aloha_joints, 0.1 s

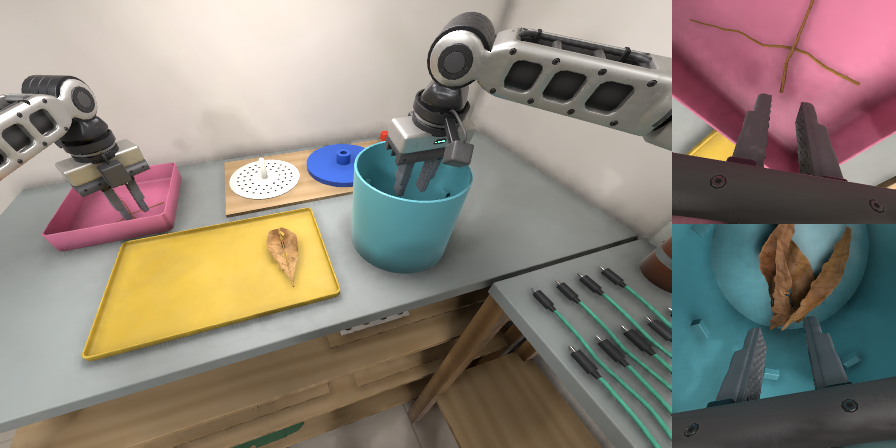R joints 94 49 -86 102 87 -90 46, 481 -212 974, 17 2 -99, -12 99 0, 32. L joints 81 29 -72 45 75 -94 -125, 601 302 899, 0 0 -100, 66 -75 0, 22. Torso joints 373. Base. Head -10 43. Camera 121 -15 1250, 71 -13 -69, -18 -98 0
[1.422, 0.510, -1.260, 0.780, 1.307, -1.646, -2.175, 0.20, 1.648, 0.855, -1.495, 1.782, 1.524, -1.574, 0.809, 0.29, 0.373, 0.000, 0.000, 0.000, -0.181, 0.757]

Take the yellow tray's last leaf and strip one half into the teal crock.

[1.487, 0.513, -1.247, 0.800, 1.316, -1.723, -2.169, 0.22, 1.735, 0.838, -1.476, 1.747, 1.594, -1.645, 0.796, 0.29, 0.373, 0.000, 0.000, 0.000, -0.181, 0.757]
